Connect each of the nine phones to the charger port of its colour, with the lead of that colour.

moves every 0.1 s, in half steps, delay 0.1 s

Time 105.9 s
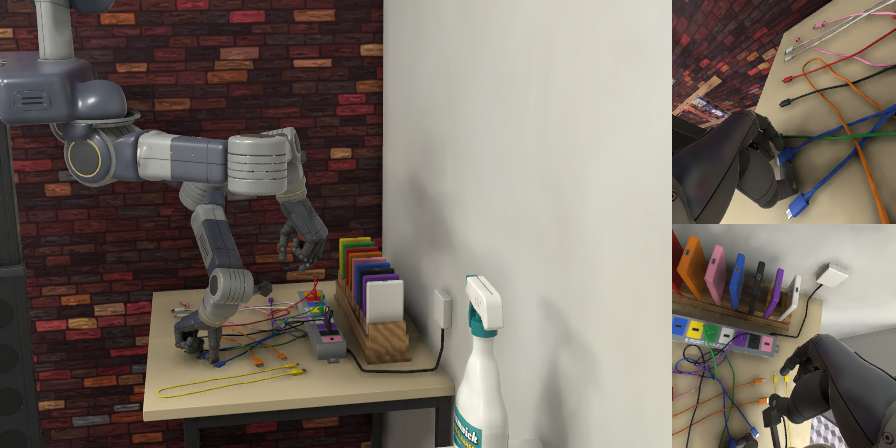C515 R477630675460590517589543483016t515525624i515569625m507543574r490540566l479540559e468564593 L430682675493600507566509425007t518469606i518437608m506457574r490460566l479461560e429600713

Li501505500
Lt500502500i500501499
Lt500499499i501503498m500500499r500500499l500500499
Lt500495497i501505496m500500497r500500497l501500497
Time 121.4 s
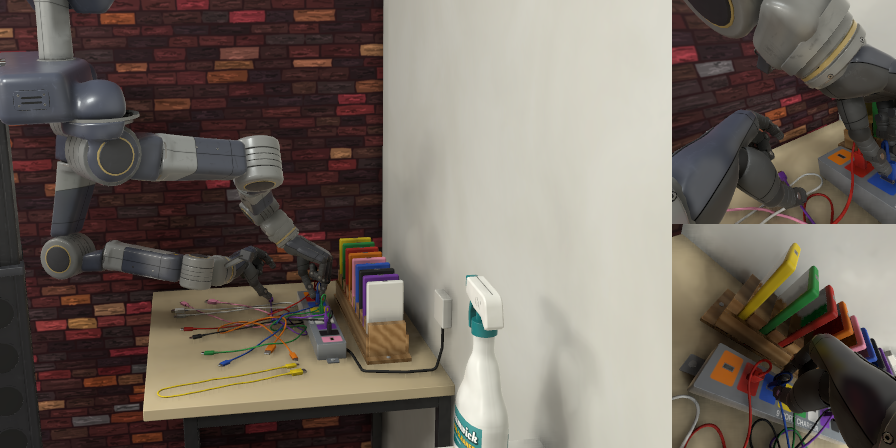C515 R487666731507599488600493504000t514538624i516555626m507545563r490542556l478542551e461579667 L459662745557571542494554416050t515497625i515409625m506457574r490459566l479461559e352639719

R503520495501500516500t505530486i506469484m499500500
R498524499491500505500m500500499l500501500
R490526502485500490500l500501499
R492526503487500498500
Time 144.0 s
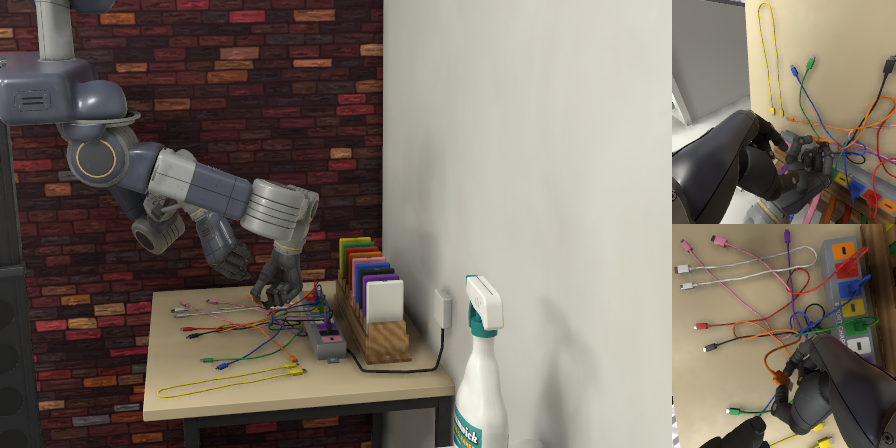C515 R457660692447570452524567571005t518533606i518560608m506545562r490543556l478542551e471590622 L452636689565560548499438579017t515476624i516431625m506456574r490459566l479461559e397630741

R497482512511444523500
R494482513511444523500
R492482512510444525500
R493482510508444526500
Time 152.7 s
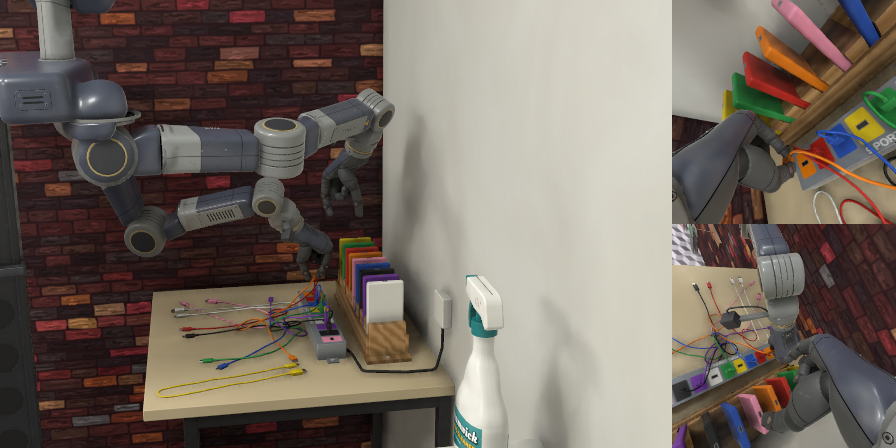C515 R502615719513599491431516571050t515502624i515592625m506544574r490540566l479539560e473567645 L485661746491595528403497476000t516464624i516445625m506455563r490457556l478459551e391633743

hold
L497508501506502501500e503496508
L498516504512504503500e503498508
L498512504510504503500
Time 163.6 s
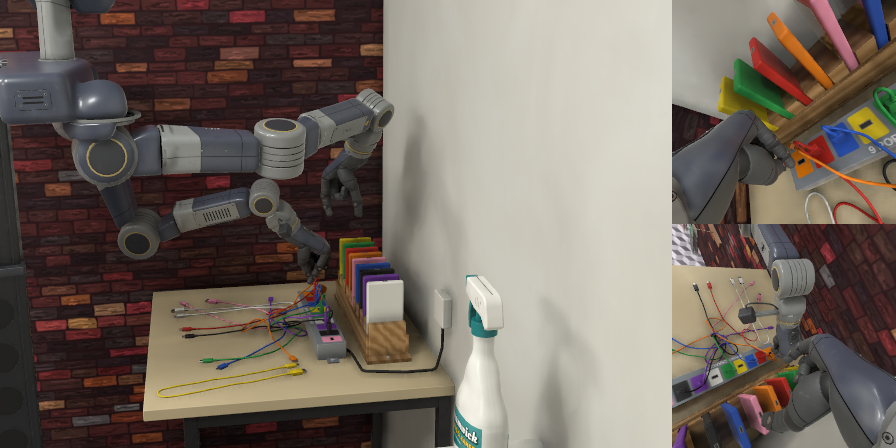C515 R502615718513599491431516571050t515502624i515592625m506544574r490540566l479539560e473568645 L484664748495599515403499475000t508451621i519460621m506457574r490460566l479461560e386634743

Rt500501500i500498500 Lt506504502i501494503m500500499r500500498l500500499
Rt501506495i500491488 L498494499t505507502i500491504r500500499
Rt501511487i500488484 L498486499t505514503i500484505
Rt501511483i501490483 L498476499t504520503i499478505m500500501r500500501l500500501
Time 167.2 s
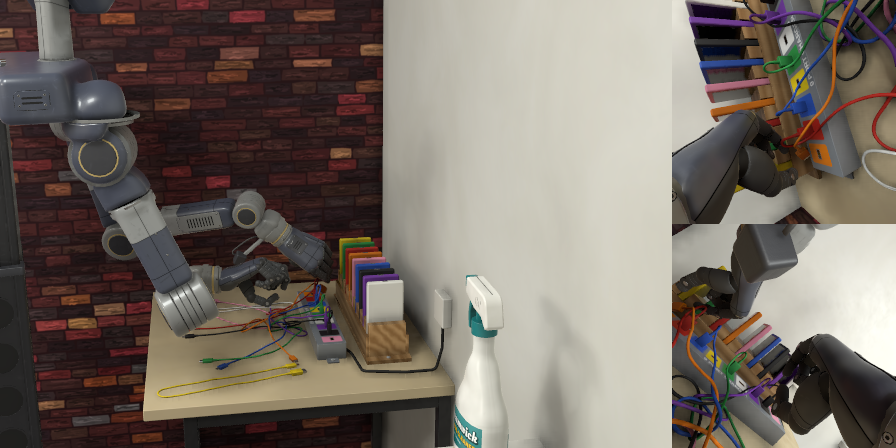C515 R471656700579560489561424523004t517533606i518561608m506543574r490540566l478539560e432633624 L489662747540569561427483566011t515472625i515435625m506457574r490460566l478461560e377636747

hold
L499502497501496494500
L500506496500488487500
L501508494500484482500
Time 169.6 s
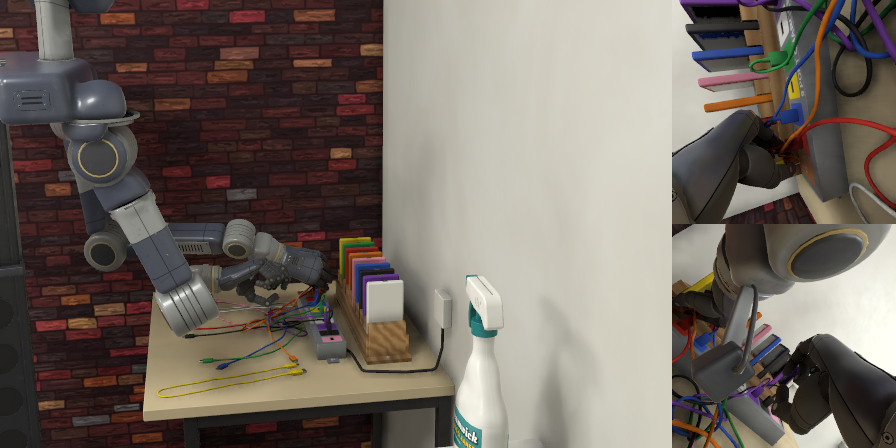C515 R471656700579560489561424523004t517533606i518561608m506543574r490540566l478539560e432633624 L489667746542560568415500552000t514463625i516443627m506457574r490460566l478461560e370639736

Lt501488496i502514495m500500497r500500497l501500497
Lt501485496i502515495
L498498499m500500497r500500497
L498492499m500500497r500500497l501500498
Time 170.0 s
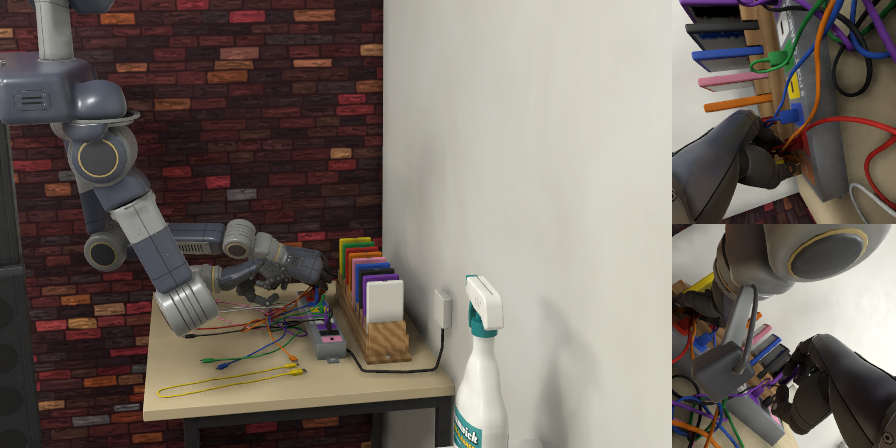C515 R471656700579560489561424523004t517533606i518561608m506543574r490540566l478539560e432633624 L489667746542560568415500552000t514463625i516445626m506457572r490460563l479461557e370639736

L498484499t502486495i503515495m500500497l501500498
L496478503501500498500m500500497r500500497l501500498
L495470506496498500500m500500497r500500497l500500498
L492466507487496505500
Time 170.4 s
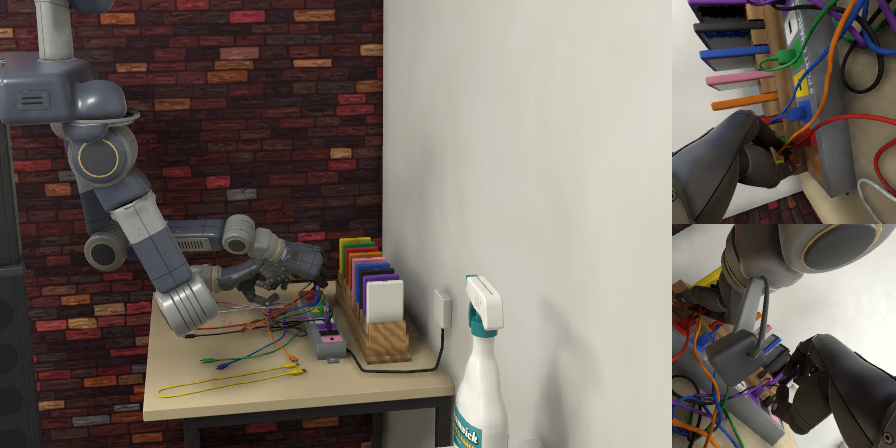C515 R471656700579560489561424523004t517533606i518561608m506543574r490540566l478539560e432633624 L489664747541561568415500552000t515462625i518445627m506456568r490460560l480461555e370639736

L491462509474490508500i501516494m500500497r500499497l500500498
L489462513463484509500
L488466512457478511500m500500497l500499498
L487472509456472512500
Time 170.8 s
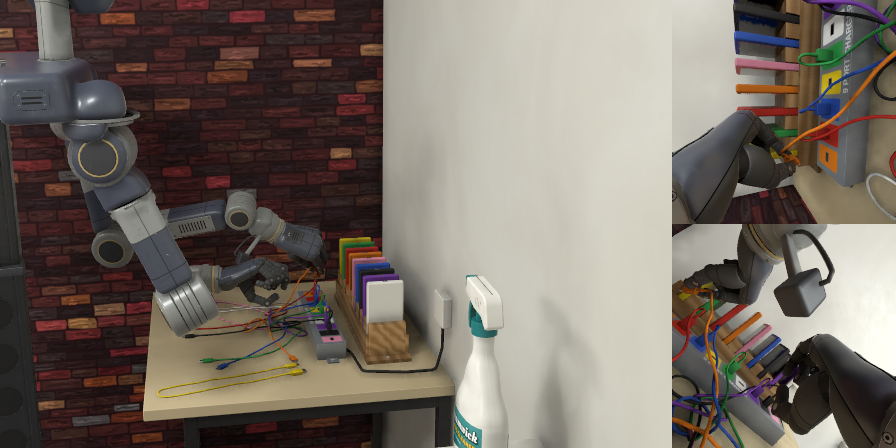C515 R471656700579560489561424523004t517533606i518561608m506543574r490540566l478539560e432633624 L487657749532576556410506543000t514463625i516445626m506456565r491459557l479461553e373638740

L490480506459468511500m500499498r499499499
L492486507462464511500
L495492506464460510500m500499499r499499499l500499499
L496496505466458510500
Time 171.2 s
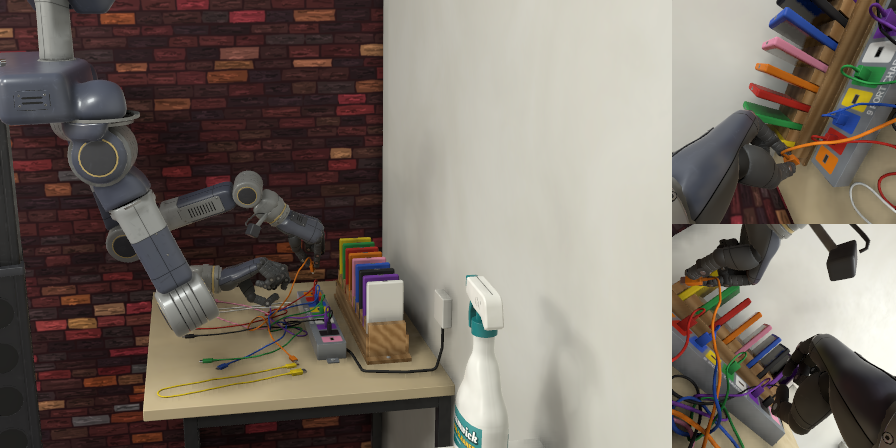C515 R471656700579560489561424523004t517533606i518561608m506543574r490540566l478539560e432633624 L484654750513593536402507517000t514463625i516445626m506455563r490458556l479460551e379636744

L497502501470458512500
L502510496470460512500
L503516493475466510500
L505520489482474505500
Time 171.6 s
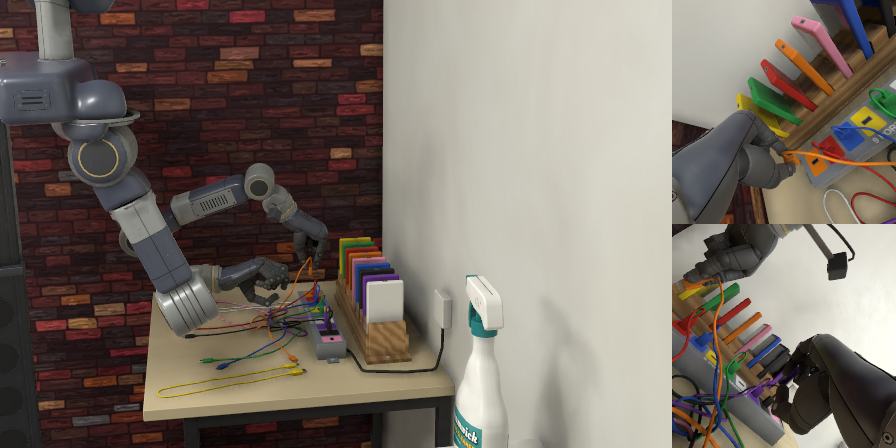C515 R471656700579560489561424523004t517533606i518561608m506543574r490540566l478539560e432633624 L484656749497599514401499486000t514463625i516445626m506455562r490458556l478459551e386634745

L504522491490484502500t501486495r500499500
L500522496
L496514498
L498506499500500500500
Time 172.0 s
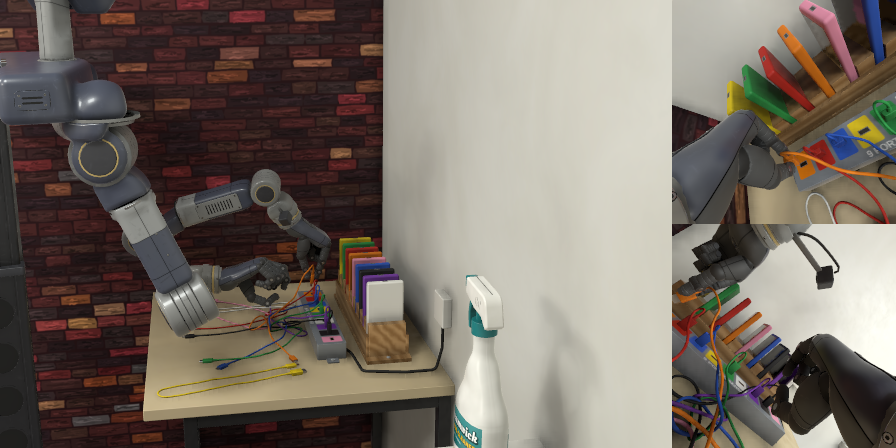C515 R471656700579560489561424523004t517533606i518561608m506543574r490540566l478539560e432633624 L484661748494600507403496476000t514463625i516446626m506455562r490457556l478459551e388633744

hold
hold
hold
hold
L496510498496498494500
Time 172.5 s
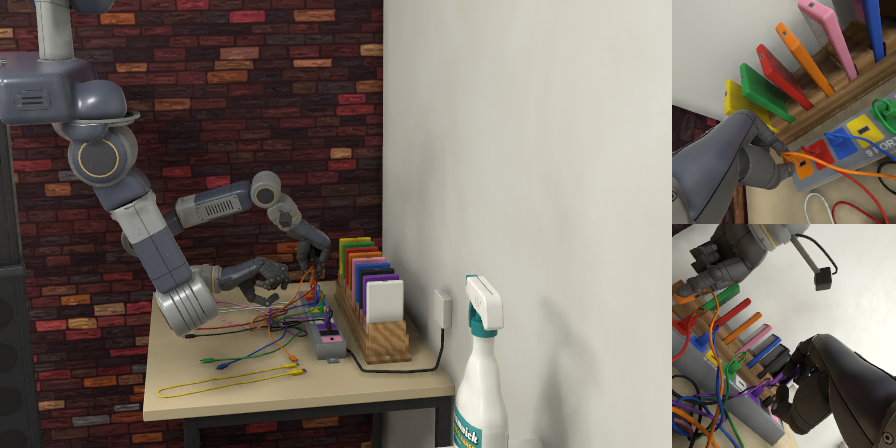C515 R471656700579560489561424523004t517533606i518561608m506543574r490540566l478539560e432633624 L484661748494600507403496476000t514463625i516446626m506455562r490457556l478459551e388633744

L496520500494496490500
L497516501495496493500
hold
hold
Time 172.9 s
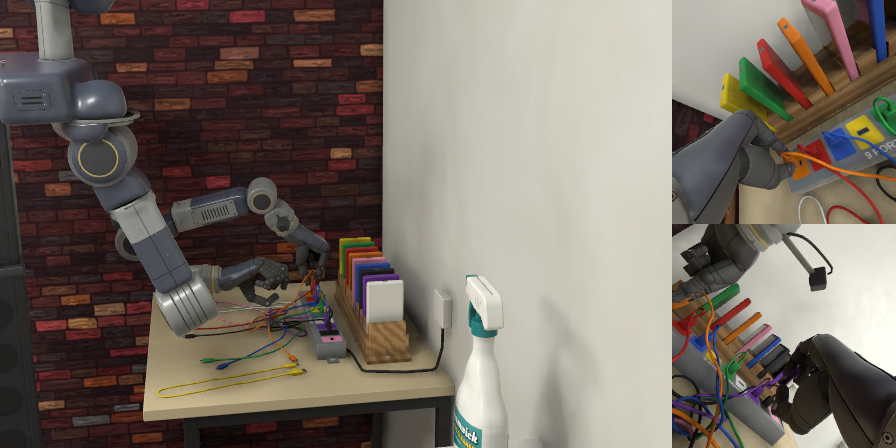C515 R470656700579560489561424523004t517533606i518561608m506543574r490540566l478539560e432633624 L484664748499600504403500474000t514463625i516446626m506455562r490457556l478459551e385635743

hold
L498500499
L498502499500502500500
L498504499
L498504499
L499502497t501486496
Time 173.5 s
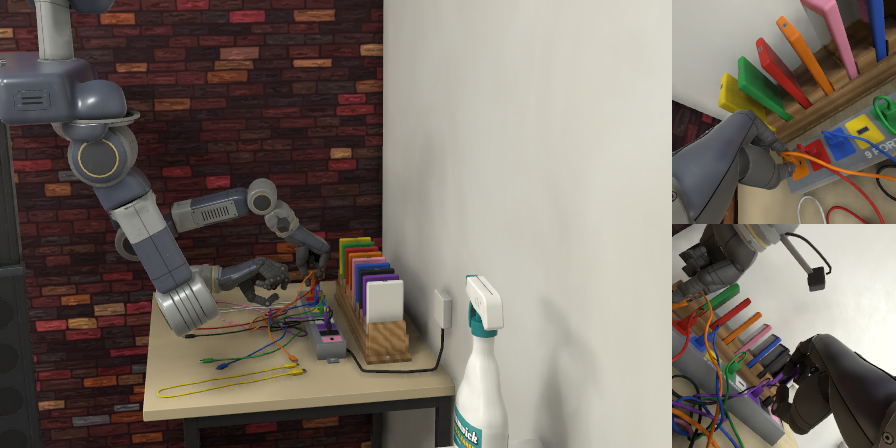C515 R471656700579560489561424523004t517533606i518561608m506543574r490540566l478539560e432633624 L485665748498600504403499475000t514463625i516446626m506455562r490457556l478459551e385635742

L498500495
L497500496498500499500
L498502499494500499500
L497504505487502496500
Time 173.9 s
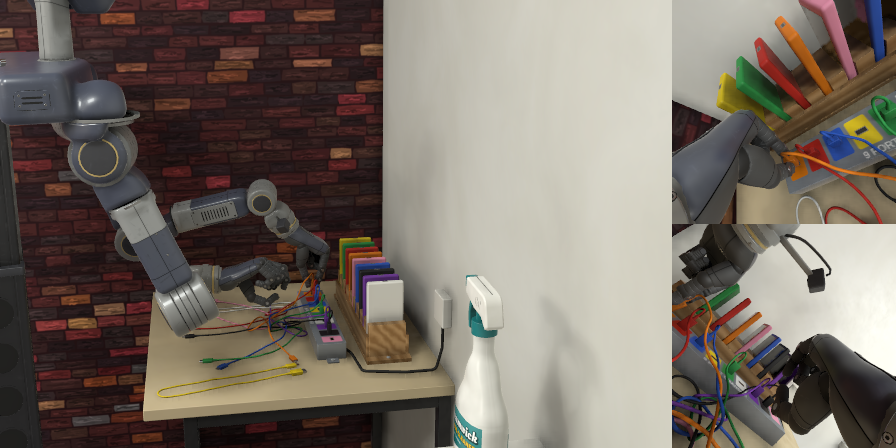C515 R471656700579560489561424523004t517533606i518561608m506543574r490540566l478539560e432633624 L485665747499600503403500475000t513463625i516446626m506455562r490457556l478459551e384635742

L497506507480504495500
L494506508477494491500
L492508507479484492500
L493508501493490492500
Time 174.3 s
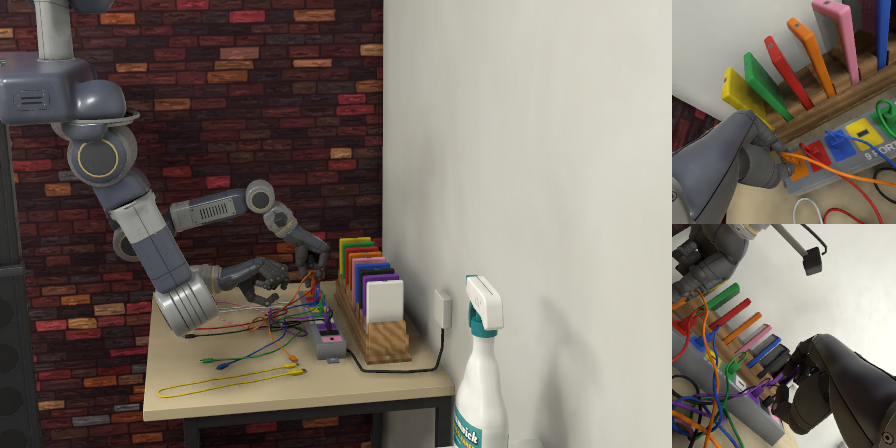C515 R470656700579560489561424523004t517533606i518561608m506543574r490540566l478539560e432633624 L484665749503600491403501474000t513463625i516446626m506455562r490457556l478459551e382636742

L495510497503500493500
L498510499496504500500
L501510503484502510500
L500510500490500506500
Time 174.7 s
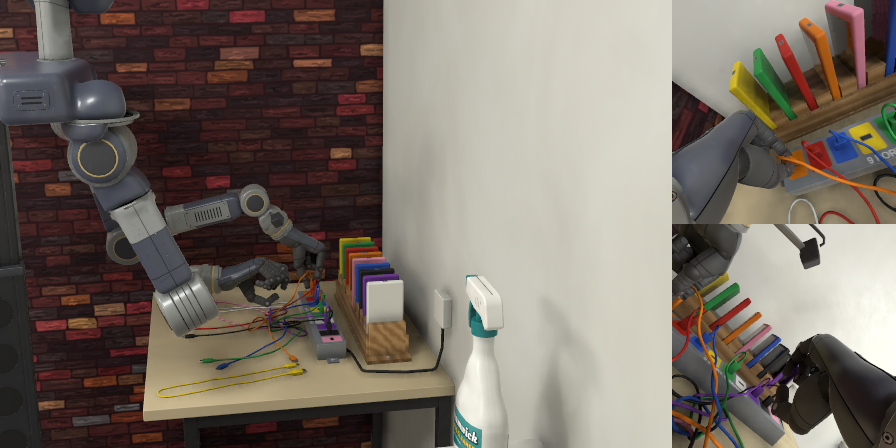C515 R470656700579560489561424523004t517533606i518561608m506543574r490540566l478539560e432633624 L484666749508599488404504471000t512463625i516446626m506455562r490457556l478459551e380637741

L495510496504500500500
L495508493508502497500
L496508494503502499500
hold
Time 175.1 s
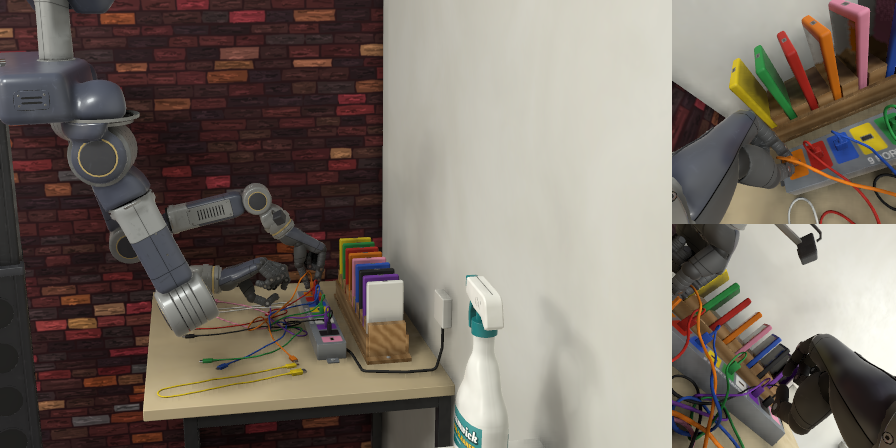C515 R470656700579560489561424523004t517533606i518561608m506543574r490540566l478539560e432633624 L484666749506599485404502471000t512463625i516446626m506455562r490457556l478459551e381636741

hold
L496508494505496503500
L497506492510492503500
L497506492512490503500t503485495i502514495
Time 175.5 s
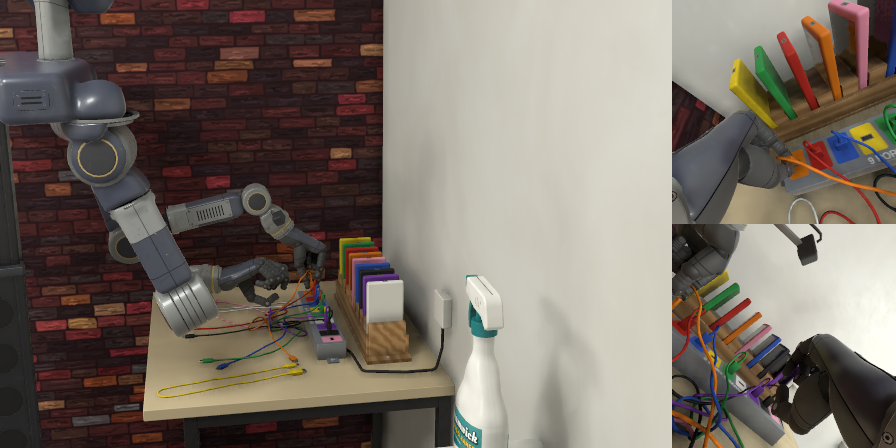C515 R470656700579560489561424523004t517533606i518561608m506543574r490540566l478539560e432633624 L484666749507599486405502470000t512463625i516446626m506455562r490457556l478459551e380636741

L499504493512490503500e503498504
L499504493512490503500
L499502493512490503500
L497504492511494501500
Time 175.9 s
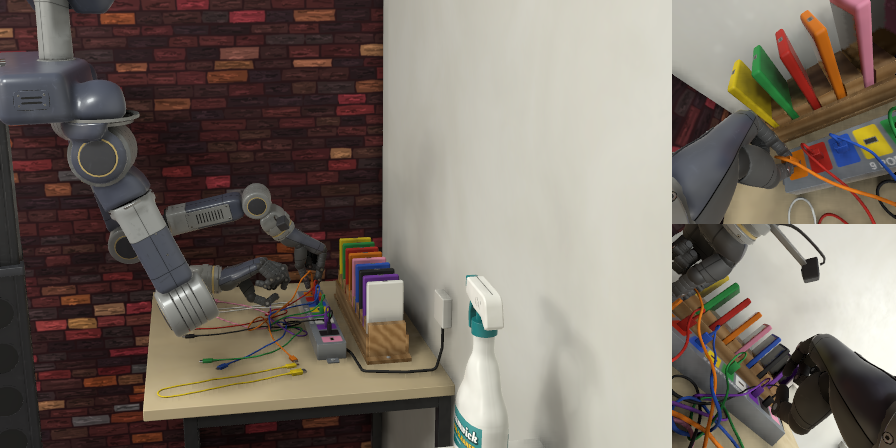C515 R470656700579560489561424523004t517533606i518561608m506543574r490540566l478539560e432633624 L484666749506600495407504463000t511462625i516446626m506455562r490457556l478459551e381636741

L496506494510498498500
L496508498500500500500t505485495
L497510501491500505500
L497510501494498504500
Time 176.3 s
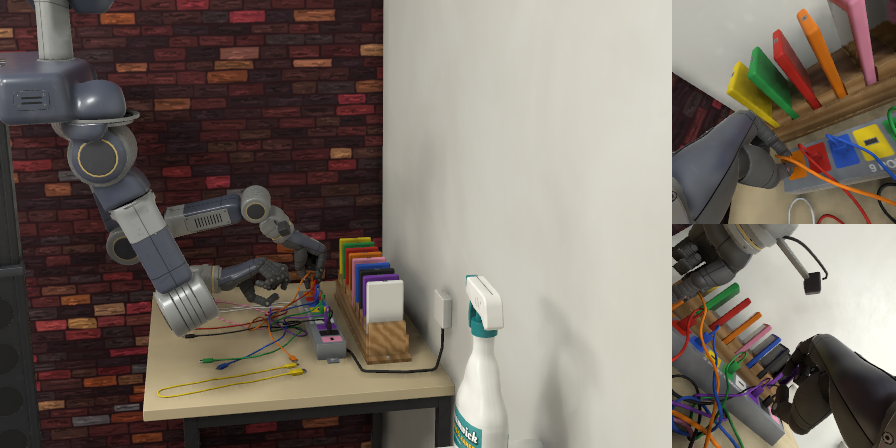C515 R470656700579560489561424523004t517533606i518561608m506543574r490540566l478539560e432633624 L484666748506600500408506461000t511462624i516445626m506455562r490457556l478459551e381637740

L496508498500496500500
L495508496503498499500
hold
L497508496
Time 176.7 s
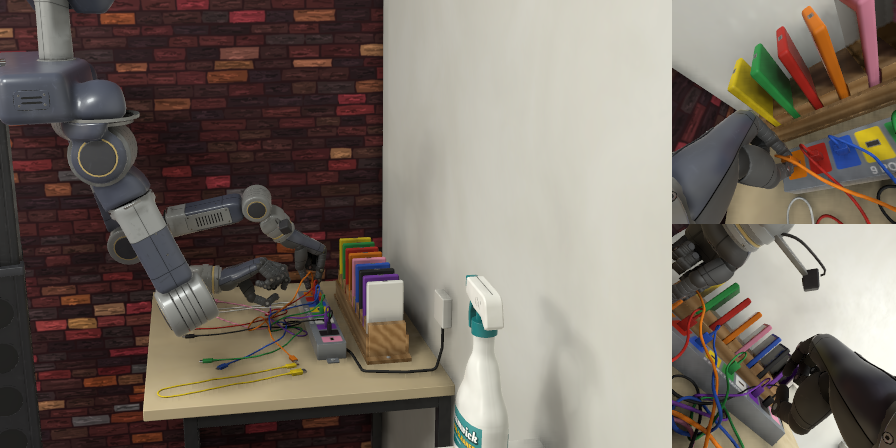C515 R471656700579560489561424523004t517533606i518561608m506543574r490540566l478539560e432633624 L484666749506600499409505459000t512462624i516445626m506455562r490457556l478459551e381636740

hold
L497510496502500501500t506483494i503518493m500500501
L495514496505498498500t507474489i505527488r500500501l500500501
L495520493508496497500t508469485i507532483
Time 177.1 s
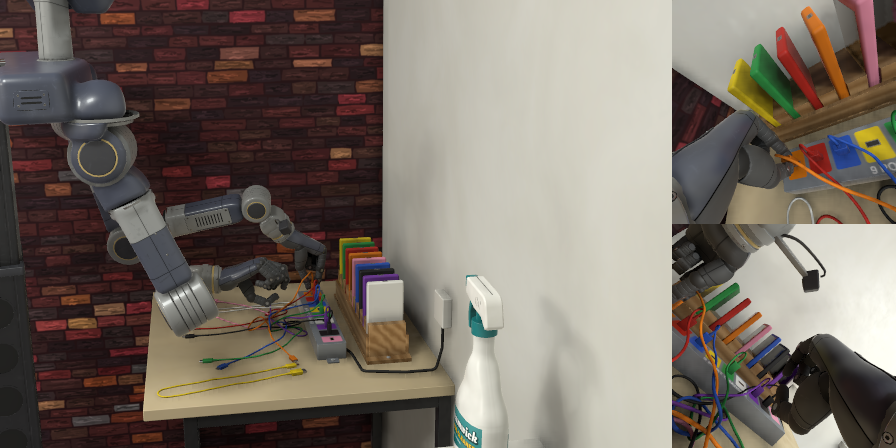C515 R470656700579560489561424523004t517533606i518561608m506543574r490540566l478539560e432633624 L484666749506600499409506459000t512462624i516445626m506455563r490457556l478459551e381636740

L498524495504496506500t508469485
L501526498497498516500r500500499
L496528500491500505500m500500499l501500499
L488530501490502489500t507470486
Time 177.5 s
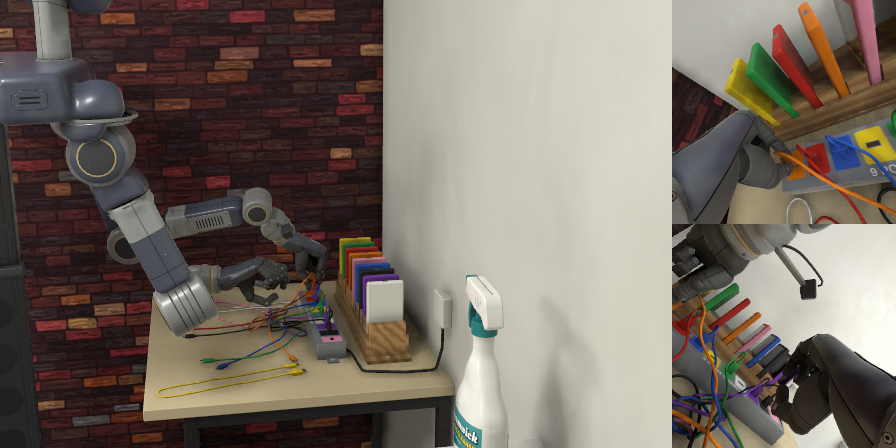C515 R470656700579560489561424523004t517533606i518561608m506543574r490540566l478539560e432633624 L485667748504600502410505457000t511461624i516446626m506455563r490457557l478459552e383636740

L489530499489500495500
L496532498490500511500
L498530495503500512500
L495530491515500505500
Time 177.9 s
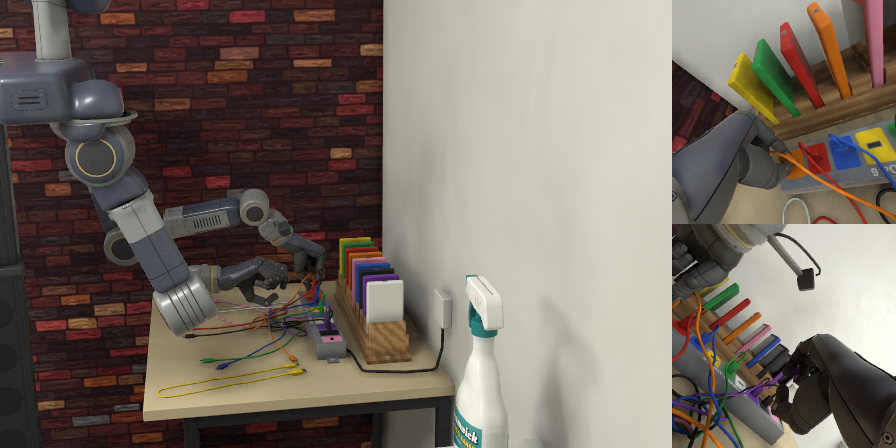C515 R470656700579560489561424523004t517533606i518561608m506543574r490540566l478539560e432633624 L484668749508600495410505457000t510460623i516445626m506455563r490457556l478459551e381637740

L493528492508500502500
L494526495496502503500
L495518497494502504500
L495510497
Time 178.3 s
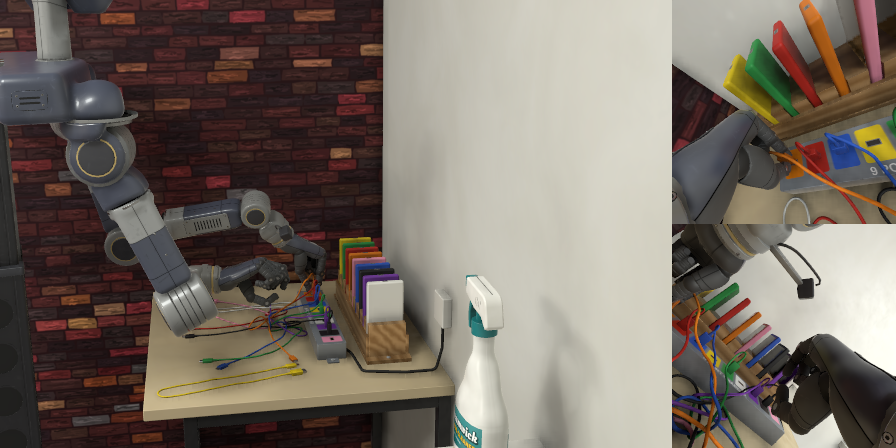C515 R470656700579560489561424523004t517533606i518561608m506543574r490540566l478539560e432633624 L484669749507600501410507457000t509460623i516445626m506455562r490457556l478459551e380637739

L496504498
L497498496
hold
hold
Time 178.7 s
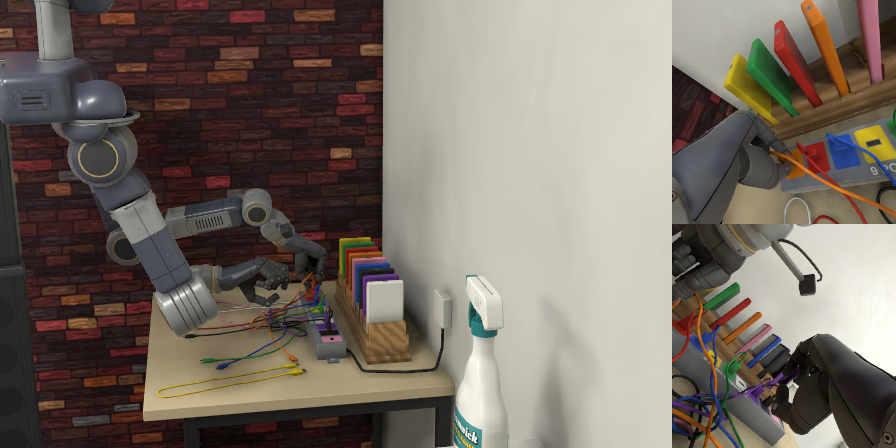C515 R471656700579560489561424523004t517533606i518561608m506543574r490540566l478539560e432633624 L484668749506600499410505457000t509460623i516445626m506455562r490457556l478459551e381637740

Lt509471487r500499500
Lt508480492i505524489m500500502r500501502l500501501
Lt506496498i501506496m500501507r500502507l501501503
Lt505507501i499493499m500500507r500502505l501502507
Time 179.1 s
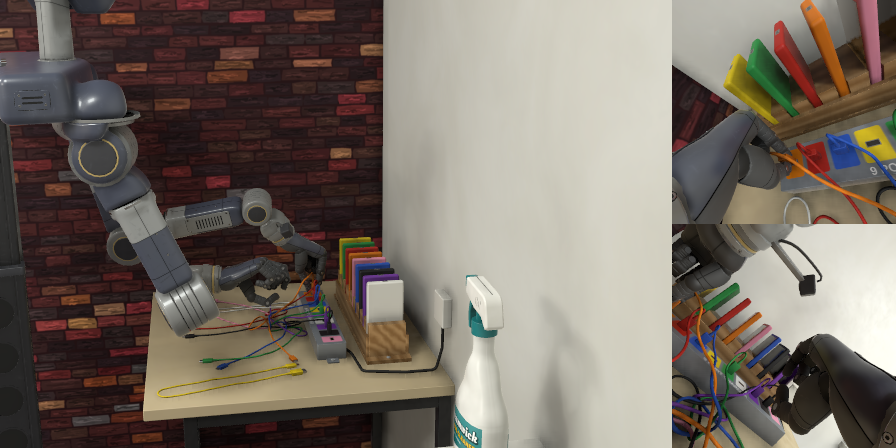C515 R471656700579560489561424523004t517533606i518561608m506543574r490540566l478539560e432633624 L484668749506600499410505457000t509460623i516445626m506455563r490457556l478459551e381637739

L496498498t505509501i499492499m500501509r500501507l500501505
L498498499t505509501i499492500l500501503
Lt502505500m500501505r500500504l500500502
Lt501501500i500499500r500500502
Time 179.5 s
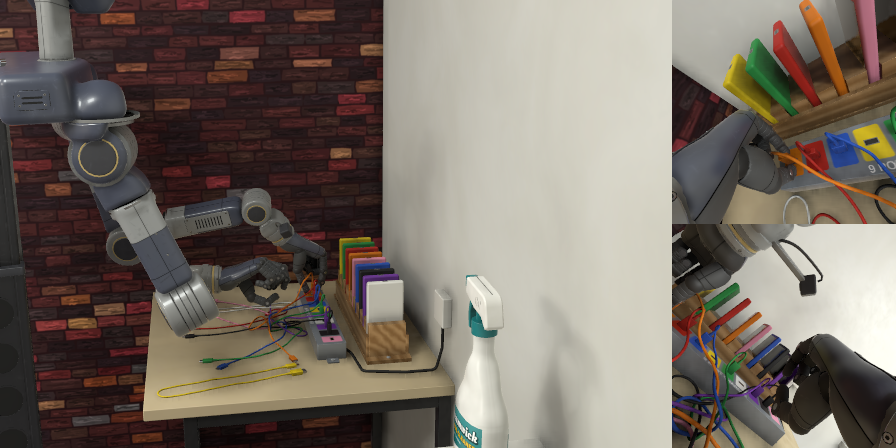C515 R471656700579560489561424523004t517533606i518561608m506543574r490540566l478539560e432633624 L484668748506600499410505458007t515469624i515438625m507456573r490460564l478461557e380637739

Lt499499500m500500501l500500502
hold
hold
hold
L499494497505506504500
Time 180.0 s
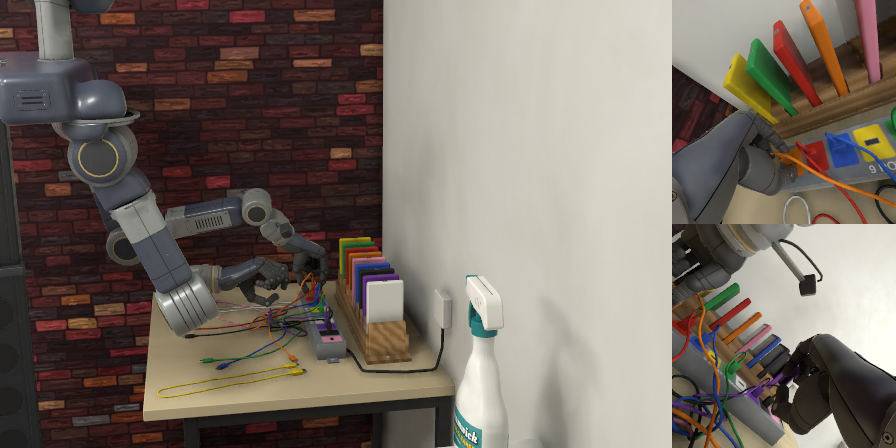C515 R471656700579560489561424523004t517533606i518561608m506543574r490540566l478539560e432633624 L484668748506600499410505458008t515469624i515437625m507457575r490460566l478461559e381637739

L502490496509514509500
L502490496511518510500
L500492496511518510500
L500492496509516509500
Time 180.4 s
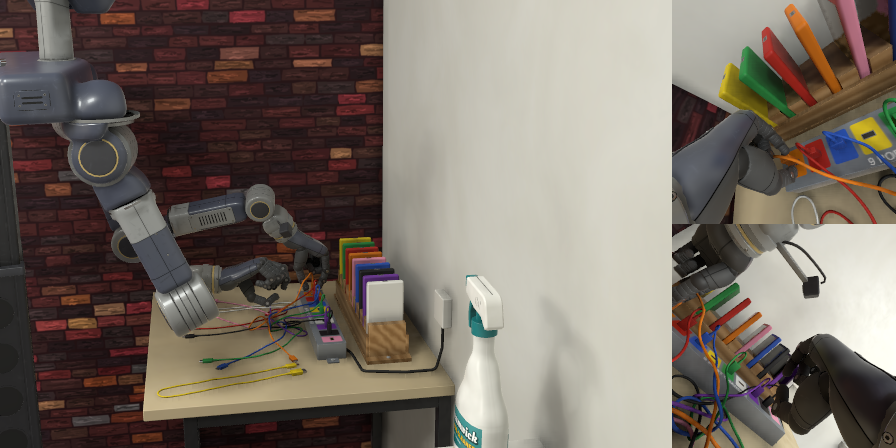C515 R471656700579560489561424523004t517533606i518561608m506543574r490540566l478539560e432633624 L484667748500600505406502467008t515469624i515437625m507457575r490460566l478461559e383636741

L502490496509516509500
L501492498505510507500
hold
hold
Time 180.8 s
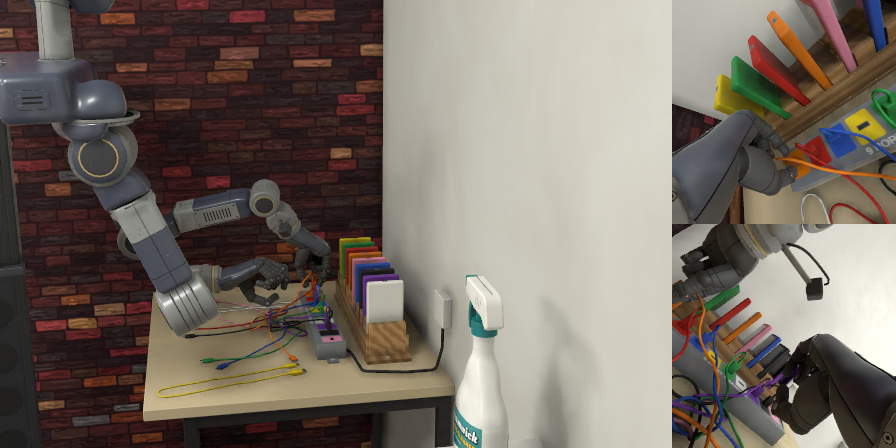C515 R471656700579560489561424523004t517533606i518561608m506543574r490540566l478539560e432633624 L484665748495599510403497476008t515469624i515437625m507457575r490460566l478461559e386634743

L498502499t500496500i500503500
L500502500501500498500t500495500i500504500
L500502500t500495500i500504500
Lt500495500i500504500
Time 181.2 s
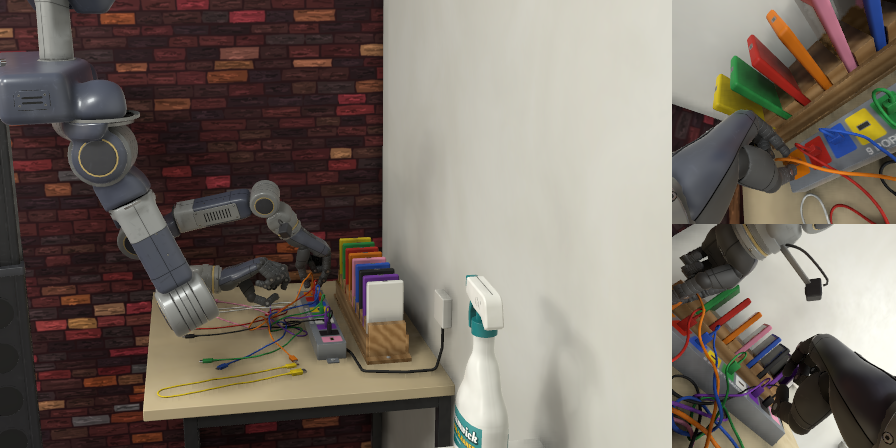C515 R471656700579560489561424523004t517533606i518561608m506543574r490540566l478539560e432633624 L485666748495599511403498476003t515466624i516440625m507457575r490460566l478461559e386634743

Lt500495500i500504500
Lt500501500i500504500
L498500499501500498500
L495506496505496494500t501490497i501508497m500500498r500500499
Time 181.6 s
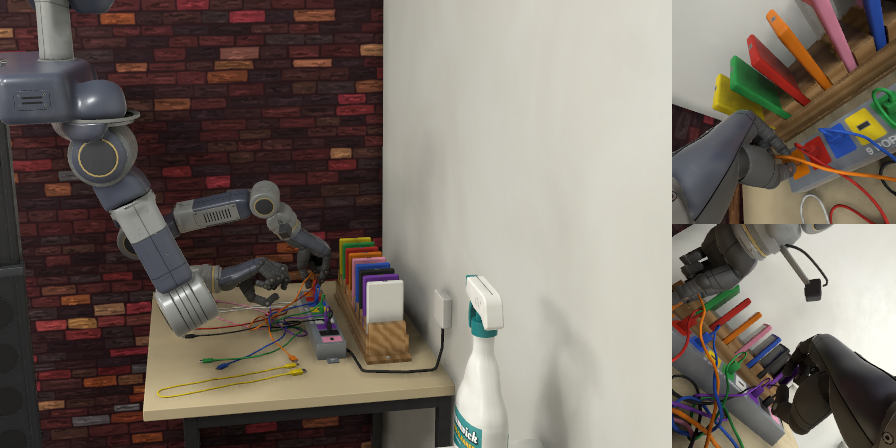C515 R471656700579560489561424523004t517533606i518561608m506543574r490540566l478539560e432633624 L485666748496599511403498476000t515464625i516443626m507457575r490460566l478461559e386634743

L492512494509492491500t502477491i503518492m500500497r500500497l501499498
L496514494504494502500t504468485i506527485m500500497
L502518496498498513500t505468484i506529484m500500497r500500497l501499497
L497522501492500503500t505469485m500500497r500500497
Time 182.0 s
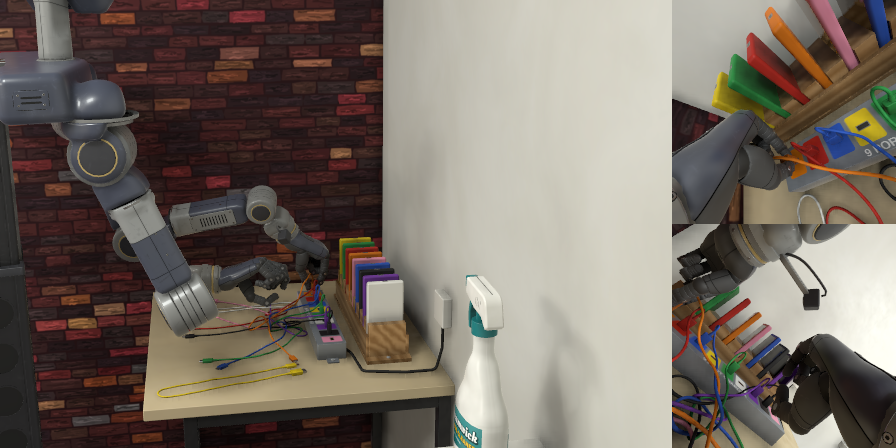C515 R470656700579560489561424523004t517533606i518561608m506543574r490540566l478539560e432633624 L484667748497599514404501472000t514461624i516445625m507456572r490460563l479460557e384635741

L490524502488500488500m500500497l500500498
L490526502488500497500m500500497r500500497l500500498
L497530501492500512500m500500497l500500498
L499532497504500511500m500500497r500500497l500499498
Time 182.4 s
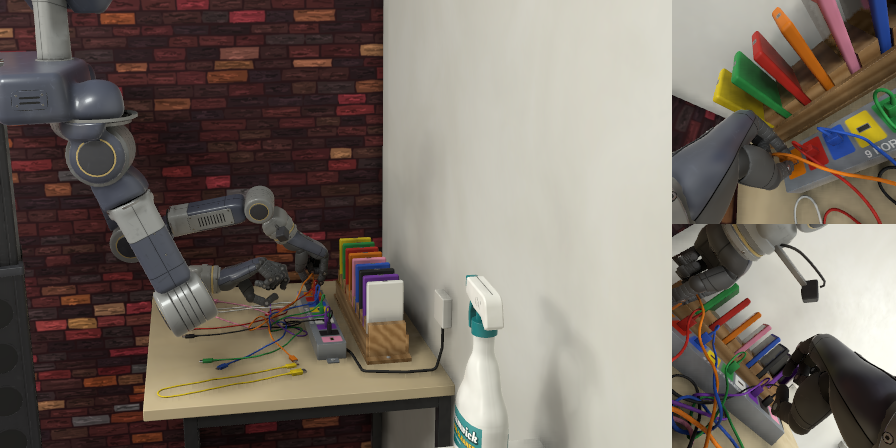C515 R470656700579560489561424523004t517533606i518561608m506543574r490540566l478539560e432633624 L484667748500600508404502472000t513460623i516445625m507456569r490460560l479460555e383636741

L493530492514500502500
L492528494509500500500m500500497r500499498l500499498
L496518500496500503500
L496512500
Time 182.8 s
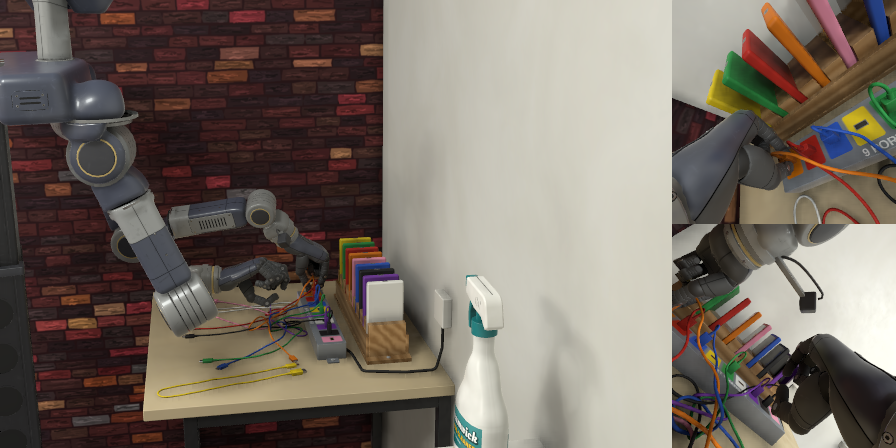C515 R470656700579560489561424523004t517533606i518561608m506543574r490540566l478539560e432633624 L484669748499599513404503472000t512461623i516445625m507456565r490459558l478459552e384636741

L496504500m500499498r499499499l500499499
L496496500
L497492501
L496490498r500499499
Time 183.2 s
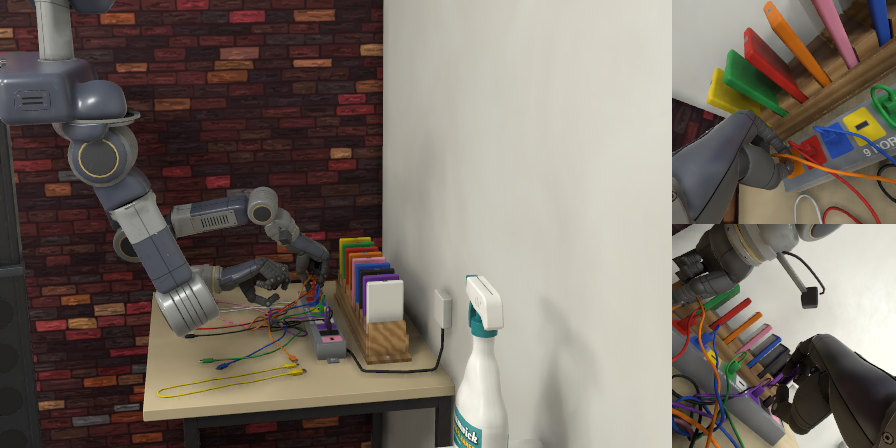C515 R471657700579560489561424523004t517533606i518561608m506543574r490540566l478539560e432633624 L484668748497599511404500472000t513461624i516445625m507455563r490458557l478458551e384635741

hold
L498492499
hold
Lt504477490i504522489
Lt501492497i501508497
L498494499t500501500i500499500
L498492499t500502500i500498500
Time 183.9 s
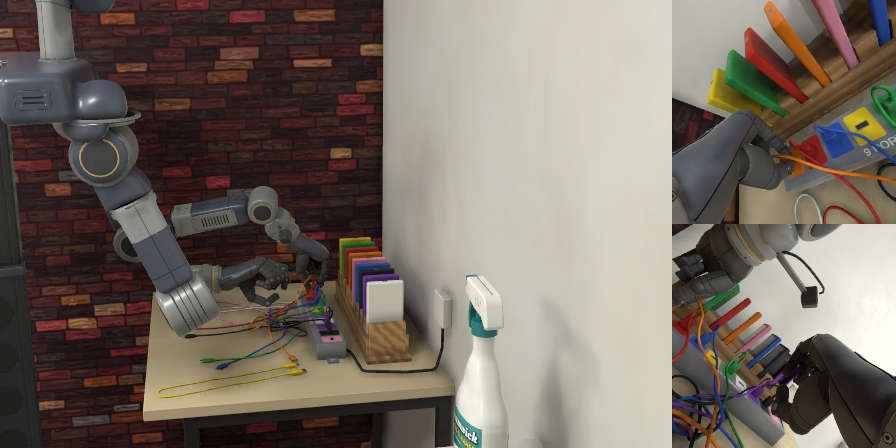C515 R471656700579560489561424523004t517533606i518561608m506543574r490540566l478539560e432633624 L484668748497599511404500472000t513462624i516444625m507455563r490458556l478458551e384635741

L498490499t500503500i500497500
L498480499t500504500i499497500
L498466499t501507500i499493500m500502503r500500503l501502503
L498446499m500501504r500501504l500501503e516490517
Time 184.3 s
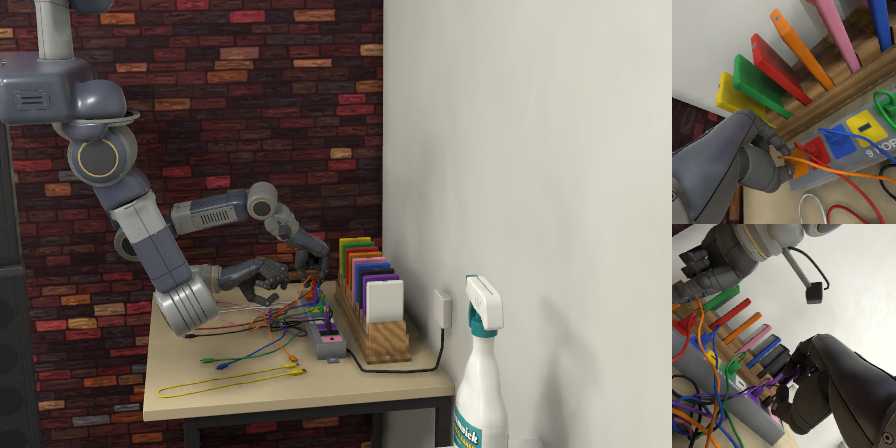C515 R470656700579560489561424523004t517533606i518561608m506543574r490540566l478539560e432633624 L484665748497599511404501472003t513465624i516440625m507455563r490458556l478458551e385635742

L499434497498500499500i499497500m500501508r500502507l500501504e521486521
L498428499t501502500r500500504l500501502
L496434498m500500503r500500504l501502504
L498460499m499500502r500500502
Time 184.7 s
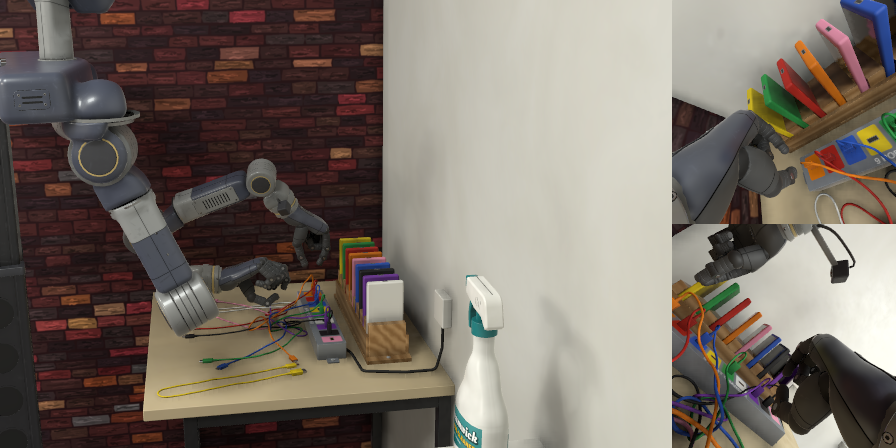C515 R471656700579560489561424523004t517533606i518561608m506543574r490540566l478539560e432633624 L484651748498599511404501472010t514470624i515435625m507457571r490459562l478460555e389632745

L499486497m499500502r500500502l501501503
Lr500500502l500500502
Lm500500502r500501501
Lm500500502r500501501
Lt500504501i499494501
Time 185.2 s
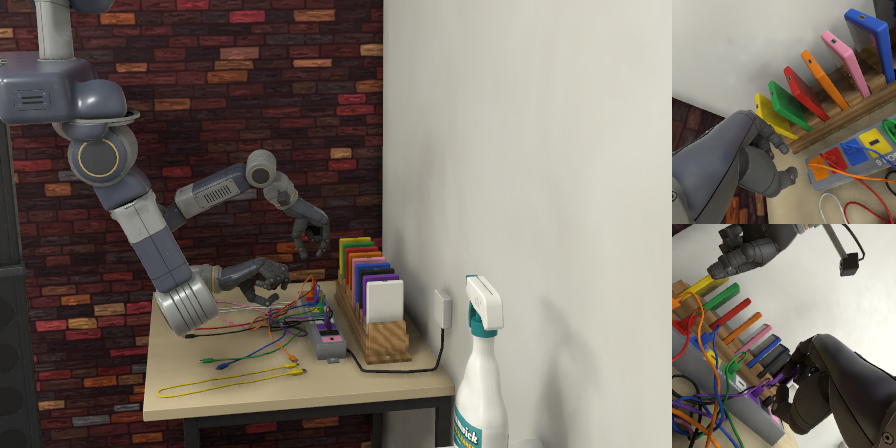C515 R471656700579560489561424523004t517533606i518561608m506543574r490540566l478539560e432633624 L484647748497599510404500472010t515471624i515436625m506457573r490459566l478461559e391631746

Lt500517503i499481503
Lt500531501i500468500
Lt501535498i501466497
Lt501526497
